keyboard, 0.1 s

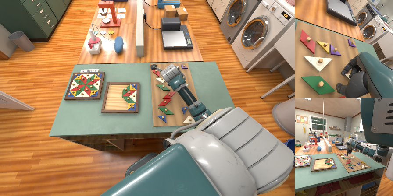R 150 627 473, 1 100 0, 52 0 85, 12, tips 15 28 124, 15 66 126, 7 44 74, -10 40 66, -21 39 60. Base. Head -32 60. Camera 694, 0 87 49, 100 0 0

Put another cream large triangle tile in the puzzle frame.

> d18 w2 e1 x1
